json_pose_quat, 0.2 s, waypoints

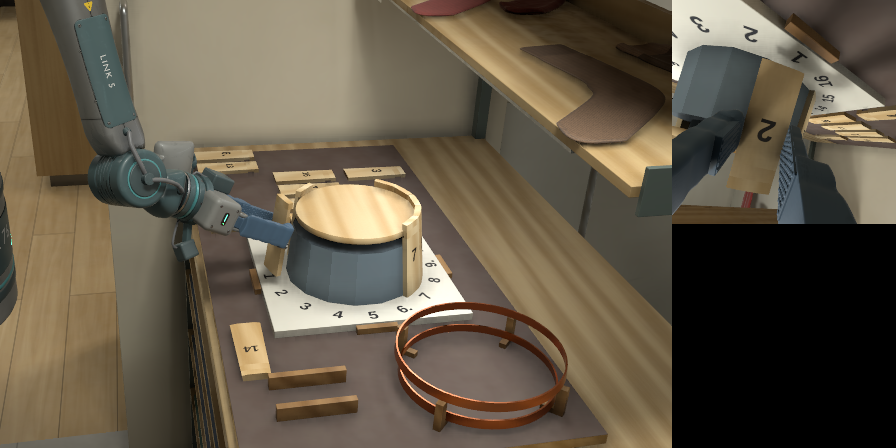R 578 -168 117, 75 43 -51, -49 87 1, 37. Base. Camera 481 -1285 701, 16 87 -46, 99 -15 5
{"arm": {"position": [0.578, -0.168, 0.117], "rotation": [0.478, -0.217, 0.841, 0.132], "gripper": 0.037}, "base": [0.000, 0.000, 0.000]}

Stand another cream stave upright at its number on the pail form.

{"arm": {"position": [0.583, -0.202, 0.111], "rotation": [0.508, -0.244, 0.811, 0.156], "gripper": 0.027}}
